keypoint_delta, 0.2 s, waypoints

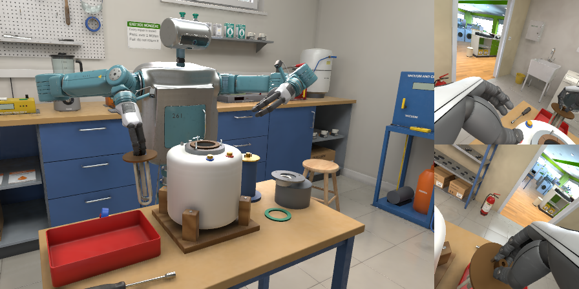R -215 245 840, 13 99 2, 28 -1 -96, 7, tips 15 31 124, 25 53 126, 6 54 125. L 127 137 948, -82 58 -1, -2 0 100, 36, tips 15 -21 125, 24 -72 125, 6 -72 125. Base. Camera 1243, 1 26 97, 100 -3 0

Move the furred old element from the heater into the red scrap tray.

R478552484508498496503499509t503523492i495485493m499490495 L500500500500500505500500496t500500500i500500500m500500500 B500500500
